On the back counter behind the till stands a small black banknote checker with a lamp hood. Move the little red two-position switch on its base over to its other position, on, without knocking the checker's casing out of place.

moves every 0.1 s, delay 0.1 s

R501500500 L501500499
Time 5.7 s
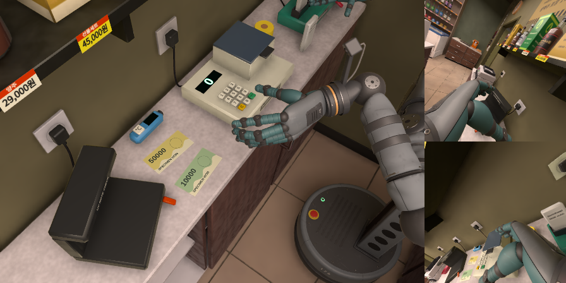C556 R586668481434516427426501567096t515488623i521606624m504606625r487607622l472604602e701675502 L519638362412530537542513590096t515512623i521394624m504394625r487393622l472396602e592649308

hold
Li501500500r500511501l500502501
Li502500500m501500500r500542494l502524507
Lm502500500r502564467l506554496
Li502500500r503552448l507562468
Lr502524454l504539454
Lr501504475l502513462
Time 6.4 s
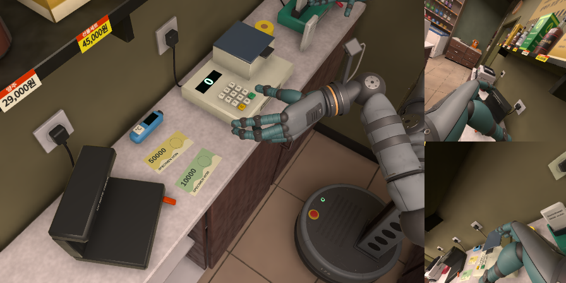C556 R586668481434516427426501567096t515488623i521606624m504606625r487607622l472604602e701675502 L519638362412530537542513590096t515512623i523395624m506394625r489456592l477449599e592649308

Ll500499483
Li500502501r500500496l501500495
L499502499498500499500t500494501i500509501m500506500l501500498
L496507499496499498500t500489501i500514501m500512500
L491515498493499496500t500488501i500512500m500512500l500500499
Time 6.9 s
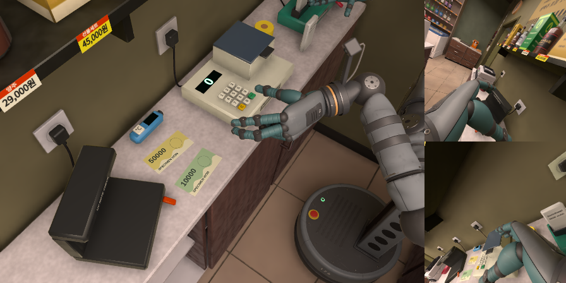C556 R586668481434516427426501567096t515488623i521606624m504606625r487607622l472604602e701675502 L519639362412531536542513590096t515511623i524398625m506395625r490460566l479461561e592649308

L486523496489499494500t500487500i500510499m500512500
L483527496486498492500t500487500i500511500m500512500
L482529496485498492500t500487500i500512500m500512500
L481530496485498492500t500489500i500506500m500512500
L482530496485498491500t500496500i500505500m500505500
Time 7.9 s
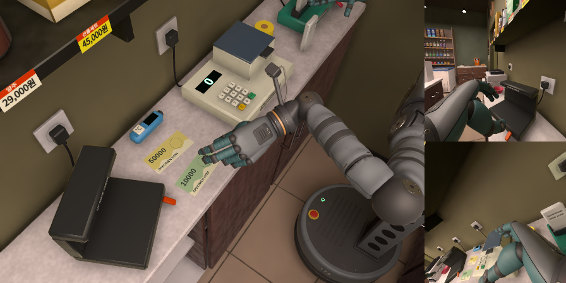C556 R586668482434516427426501567096t515488623i521606624m504606625r487607622l472604602e701675502 L500670357425566504544545578045t515483624i524424625m507423625r490460565l478461559e580644317

L485532497485498492500t499504501i500497501m500497501r500500501l500500501
L485533498485498492500
L486534498485498491500
L486534498485498491500t500503500m500499500
L487534498485498492500
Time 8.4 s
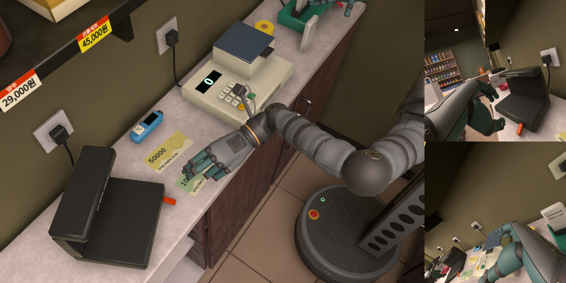C556 R586668481434516427426501567096t515488623i521606624m504606625r487607622l472604602e701674502 L491689355437575480550558564044t515482624i523423626m506423625r490460566l478461560e568641330

L489532498487498492500
L492527498489499493500
R502499499 L495520499491499495500
L497513500494499497500
L499507500
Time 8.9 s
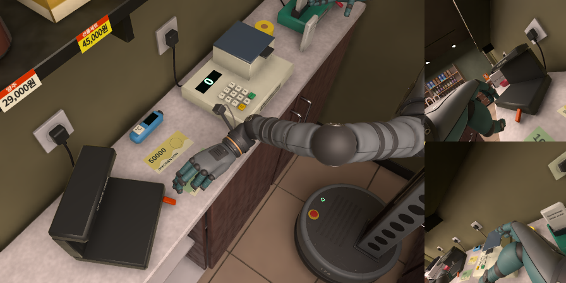C556 R586668481434516427426501567096t515488623i521606624m504606625r487607622l472604602e702674502 L485705354449576460556565551046t515484624i523423626m506423625r490460566l478461560e558644345

hold
L501500499500500500500
hold
L501499499
hold
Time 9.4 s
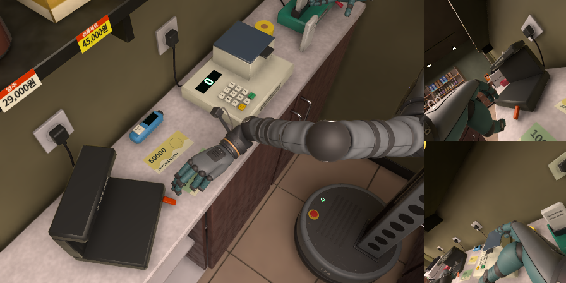C556 R586668481434516427426501567096t515488623i521606624m504606625r487607622l472604602e702674502 L484707354450576458557565550046t515484624i523423626m506423625r490460566l478461560e557645347

L502499499
L502498499
L502498499
hold
hold
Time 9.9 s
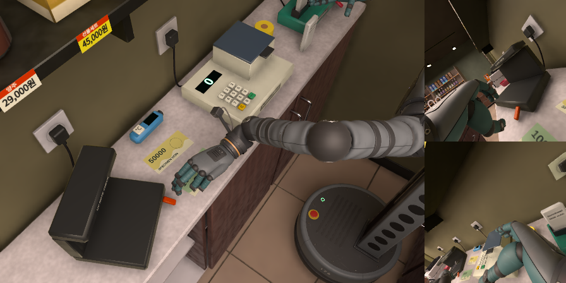C556 R586668481434516427426501567096t515488623i521606624m504606625r487607622l472604602e702674502 L484707354450576458557565550046t515484624i523423626m506423625r490460566l478461560e557645346

L500500499
L493504500500500499500
L486508502500501499500
L482511503
L480512504
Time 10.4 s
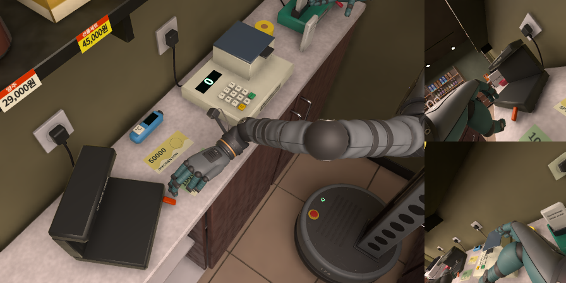C556 R586668481434516427426501567096t515488623i521606624m504606625r487607622l472604602e702674502 L481709354450576458558565549046t515484624i523423626m506423625r490460566l478461560e555646349

L480513502
L482513501
L486511498
L491508495
L495505493
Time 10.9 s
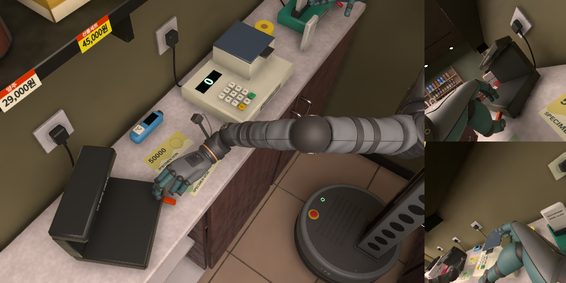C556 R586668481434516427426501567096t515488623i521606624m504606625r487607622l472604602e702674502 L470716355450576458558565549046t515484624i523423626m506423625r490460566l478461560e551653356

L497503492501500500500
L498502491502500499500e500505493
L498501491502500498500
L498502491502500497500
L498502492502500496500
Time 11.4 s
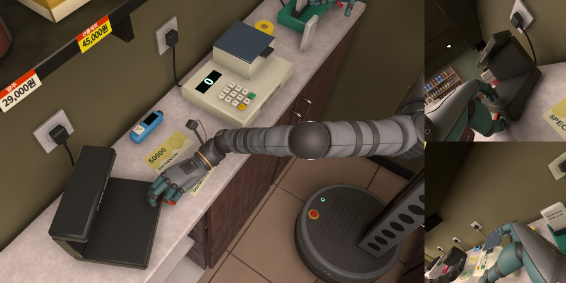C556 R586668481434516427426501567096t515488623i521606624m504606625r487607622l472604602e702674502 L468718351451578460559563551046t516484624i523423626m506423625r490460566l478461560e551656354

L498503492500502494500
L497504494497504491500
L497504495495505490500t497498500
L498505496493507490500
L499505496493507489500t496499500
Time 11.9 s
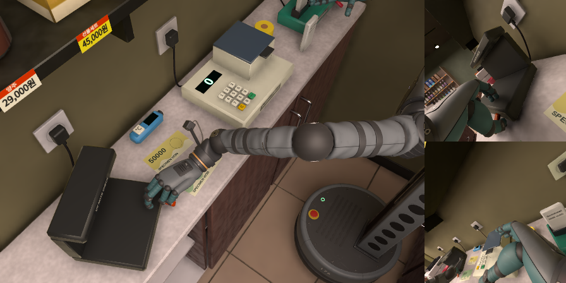C556 R586668482434516427426501567096t515488623i521606624m504606625r487607622l472604602e702674502 L466719350460583462570555546046t517484624i523423626m506423625r490460566l478461560e552654352

L500505497493507489500t495499500i501502499
L501505497493507489500t496498500i501501499
L501506498493507488500t497493499i501505499m500503499r500500499l501500499
L502506499493508488500t498491499i501507500m500504499r500500497l501500498
L503507499492508489500t497490499i501509500m500505499l501500497
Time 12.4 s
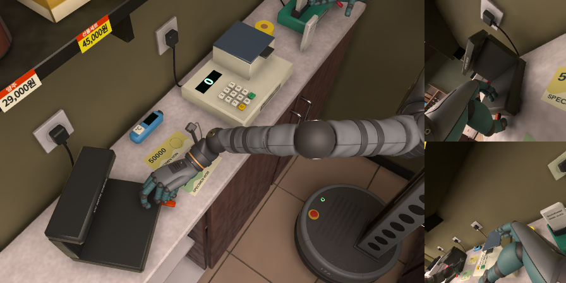C556 R586668482434516427426501567096t515488623i521606624m504606625r487607622l472604602e701674502 L466718350470584455583546530049t519484624i522417625m506422625r490460566l478461560e552653353

L502506499492508488500t497490499r500500497
R499500498 L502505500492509486500t496490499i502512500m500504500r500500497l500500497
L502504501492509485500t497490498
L503503502492509486500t495489498i503514500m500503500r500500497l501499498
L504503503491510486500t493491498i504513500m500501500r500499497l501499498
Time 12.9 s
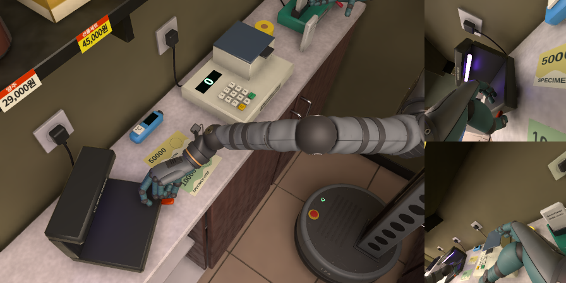C556 R586668482434516427426501567096t515488623i521606624m504606625r487607622l472604602e701675502 L467717350479581445594533512044t523480625i519414625m506427624r490460561l479461555e552651354

L504503504491510486500t491494499i505512500m500499500l501499498
L505502504492509487500t489496499i506511500m501498500r500499498l500499498
L506502505493509488500t488498499m501497500
L506502504496506490500t487500499i507510500m501497500r499499499
Lt486501500m501497501r500499501l500500501
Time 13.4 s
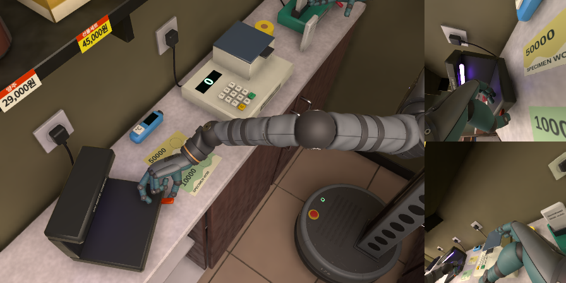C556 R586668481434516427426501567096t515488623i521606624m504606625r487607622l472604602e701674502 L467716350482573434598520494044t530479624i517413625m505427624r490459558l479459552e552649356

Lt486498500r500500502l500500502
L505504500t487493499i505512500m501500500
L504505499501501496500t489487498i504514500m500504499r500499500l500500499
L503505499502500501500r500499498e500503495
L503504499504497507500t492491499m500502500l500499498
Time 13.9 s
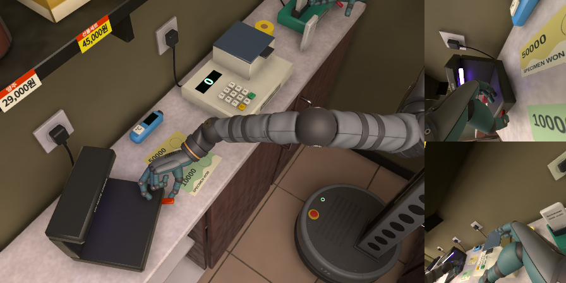C556 R586668482434516427426501567096t515488623i521606624m504606625r487607622l472604602e702674502 L468716352482573434598517493044t524480624i519415625m506427624r490459559l478459554e553649357

L503504499504495510500t493495499m500499500r499499498l500499498
R501500499 L502503502504495511500t495498500i503507500m500498501
L504501505503495511500t497501500i502504500m500497501l501500500
L507498507503495511500t498503500i502501500m500497501r500501501l501501502
L512494510503495511500t499507501i501500500m500497501r500502506l501502505
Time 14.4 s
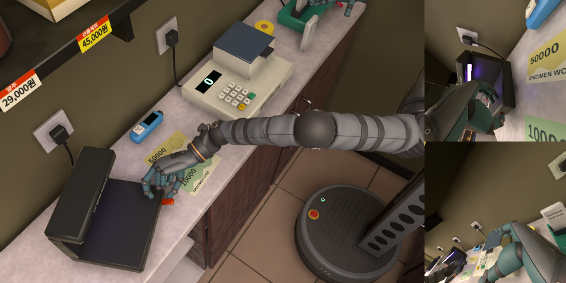C556 R586668481434516427426501567096t515488623i521606624m504606625r487607622l472604602e702674502 L468716354472573438593537503035t516476624i523424625m506427625r490457557l478458551e552649357

L517490512503495511500t499507500i500499500m500497500r500502505
L518488509502496508500i500499500
R501499499 L510493504t500502500r500500502l500500502
L503498500500499501500r500500502
Ll500500502
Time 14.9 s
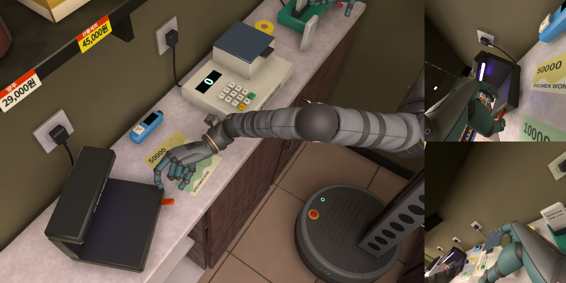C556 R586668481434516427426501567096t515488623i521606624m504606625r487607622l472604602e702674502 L474712358465571439585551511045t515484624i524423625m506423625r490459562l479460556e553646358

R501500500 Lr500500502
Lr500500502l500500502
hold
L503497500t500504500i500496500m500496500r500501501l501500501
L507492500t500509500i500490500m500490500e502498492
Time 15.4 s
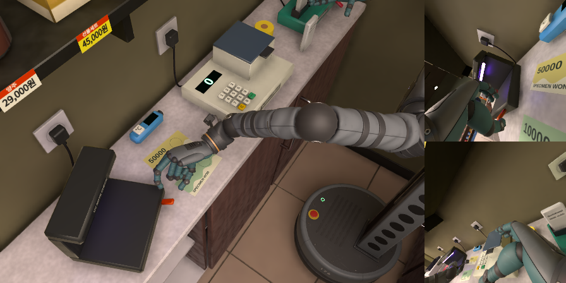C556 R586668481434516427426501567096t515488623i521606624m504606625r487607622l472604602e702674502 L474712358465571438585551511045t515483624i524423625m506423625r490459565l478460559e553646358

L513485499t500515500i500486500m500485500e505495484
L520476500t500514500i500487500m500486500e510487483
L524471501e513482485
L523472501i500496500
L519477500
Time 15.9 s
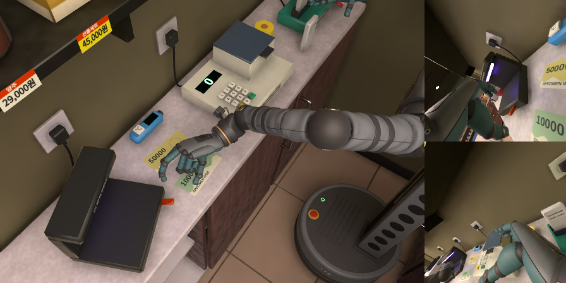C556 R586668481434516427426501567096t515488623i521606624m504606625r487607622l472604602e702674502 L482702359465571439585552511077t515499624i524407626m506407625r490460566l479460559e558641350

L513484500
L508491500
L504496499
hold
hold
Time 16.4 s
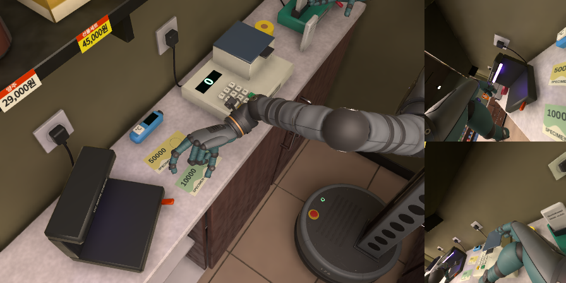C556 R586668481434516427426501567096t515488623i521606624m504606625r487607622l472604602e701674502 L488695359465571438585551511080t515501624i524406626m506406625r490460566l479460559e562636347

hold
hold
L501500500
L501500501
hold
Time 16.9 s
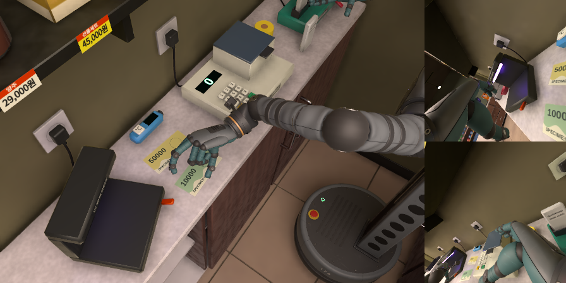C556 R586668481434516427426501567096t515488623i521606624m504606625r487607622l472604602e702674502 L488695359465571438585551511080t515501624i524406626m506406625r490460566l479460559e562636347

hold
hold
hold
hold
hold
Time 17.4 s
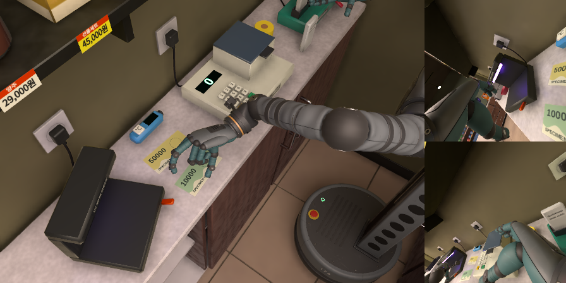C556 R586668481434516427426501567096t515488623i521606624m504606625r487607622l472604602e702674502 L488695359465571438585551511080t515501624i524406626m506406625r490460566l479460559e562636347

hold
hold
hold
hold
hold
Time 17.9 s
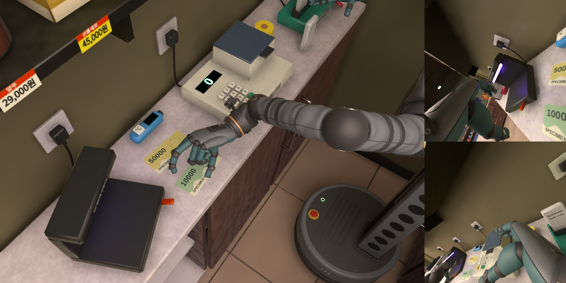C556 R586668481434516427426501567096t515488623i521606624m504606625r487607622l472604602e702674502 L488695359465571438585551511080t515501624i524406626m506406625r490460566l479460559e562636347

hold
hold
hold
hold
hold
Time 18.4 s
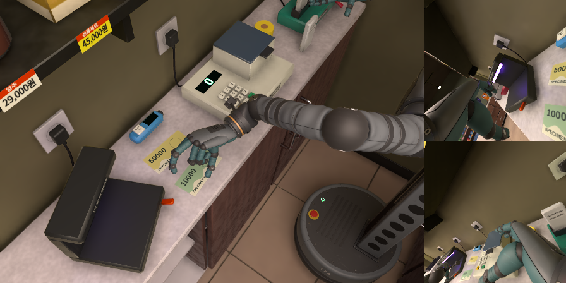C556 R586668481434516427426501567096t515488623i521606624m504606625r487607622l472604602e702674502 L488695359465571438585551511080t515501624i524406626m506406625r490460566l479460559e562636347

done
